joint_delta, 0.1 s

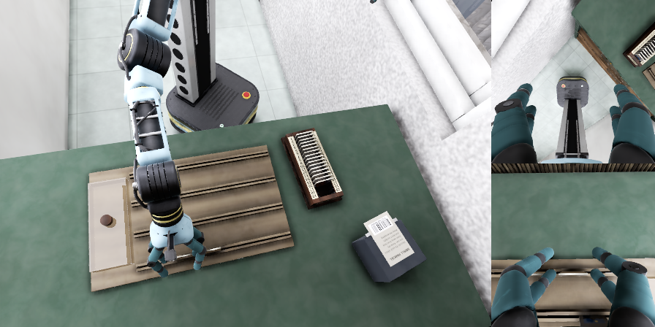R joints 24 58 13 49 39 -61 95, 463 -776 84, 41 -41 -82, -71 -71 0, 54, tips 19 -35 131, 19 35 131, -19 35 131, -19 -35 131. L joints 120 6 -99 64 -61 98 -32, 494 -4 335, 0 0 -100, 0 -100 0, 112, tips 19 66 131, 19 -66 131, -19 -66 131, -19 66 131. Torso joints 677. Base. Camera 556 -771 759, -14 38 -92, 84 54 10

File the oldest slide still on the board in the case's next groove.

R505499497497500499499500t500500500i500500500m500500500r500500500 B500500500
